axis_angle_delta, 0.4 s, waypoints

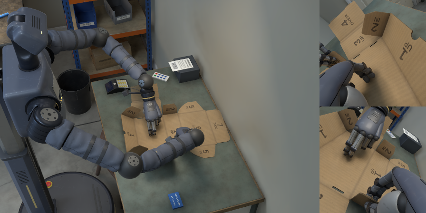R 589 -152 53, -9 5 -99, 7 100 5, 0, tips 15 39 124, 23 52 124, 7 52 125, -10 40 64, -21 39 58. L 493 18 16, 1 -1 -100, -1 100 -1, 79, tips 16 2 124, 23 -93 125, 7 -90 124, -10 -41 64, -22 -39 58. Base. Camera 221 -1229 1543, 17 66 -74, 97 -25 0

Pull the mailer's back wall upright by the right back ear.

right position: -0.9 0.2 0.3; rotation: -0.11 -0.99 -0.06 10.7; thumb: 0.3 3.0 -1.5; index: -0.3 -1.1 -0.5; middle: -0.3 -1.6 -0.9; ring: 0.0 0.0 -0.4; little: 0.1 0.1 -0.3
left position: -0.2 0.3 -1.2; rotation: 0.51 0.82 -0.26 0.7; gripper: 7.6; thumb: -0.1 -0.4 0.1; index: 0.0 0.1 0.1; middle: 0.0 -0.2 0.1; ring: 0.0 0.0 -0.1; little: 0.0 0.0 0.0
base: 0.0 0.0 0.0
